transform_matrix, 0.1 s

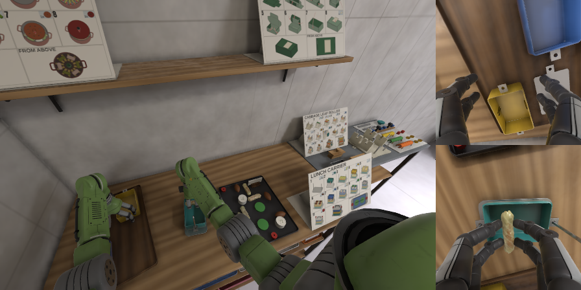R 566 -53 948, 0 0 -100, -99 16 0, 15, tips 18 -16 146, 18 15 146, -18 15 146, -18 -16 146. L 592 287 950, 0 0 -100, 16 99 0, 106, tips 18 62 147, 18 -61 147, -18 -61 147, -18 61 147. Base. Camera 115 -27 1689, 72 -25 -65, -32 -95 0
right matrix: -0.156 -0.988 0.002 0.566 -0.988 0.156 0.000 -0.053 -0.001 -0.002 -1.000 0.948; gripper: 0.015; thumb: 0.018 -0.016 0.146; index: 0.018 0.015 0.146; middle: -0.018 0.015 0.146; ring: -0.018 -0.016 0.146
left matrix: -0.988 0.155 -0.002 0.592 0.155 0.988 -0.001 0.287 0.002 -0.001 -1.000 0.950; gripper: 0.106; thumb: 0.018 0.062 0.147; index: 0.018 -0.061 0.147; middle: -0.018 -0.061 0.147; ring: -0.018 0.061 0.147
base: 0.000 0.000 0.000

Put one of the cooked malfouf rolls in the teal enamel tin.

right matrix: -0.151 -0.988 0.002 0.566 -0.988 0.151 0.000 -0.052 0.000 -0.002 -1.000 0.930; gripper: 0.001; thumb: 0.018 -0.013 0.145; index: 0.018 0.011 0.145; middle: -0.018 0.011 0.144; ring: -0.018 -0.010 0.144
left matrix: -0.988 0.155 -0.002 0.592 0.155 0.988 0.000 0.287 0.001 -0.001 -1.000 0.950
